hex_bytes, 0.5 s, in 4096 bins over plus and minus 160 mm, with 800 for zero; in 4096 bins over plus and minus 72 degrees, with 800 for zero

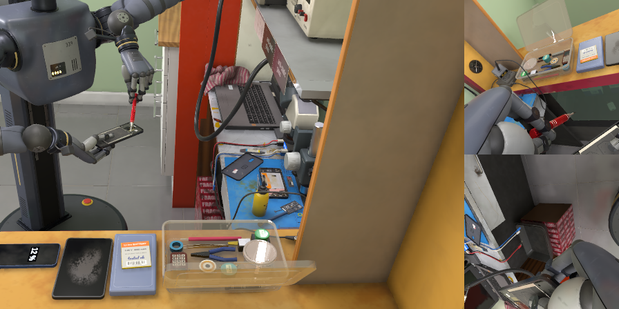R -276 799 1239, 67 -15 73, 23 97 -1, 2, tips 15 36 124, 21 53 125, 4 53 126, -12 50 120, -27 49 109. L -218 678 1282, 1 99 -16, -62 13 77, 0, tips 14 -46 122, 23 -49 125, 6 -51 125, -11 -42 56, -22 -42 51. Camera 1711, 6 55 83, 99 -10 0

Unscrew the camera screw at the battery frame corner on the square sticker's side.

800800800800800800FFF8008008008008008008008008008008008008008008007E97F280A7E8874C7AFFF800800800800800800800800800800800800800800800
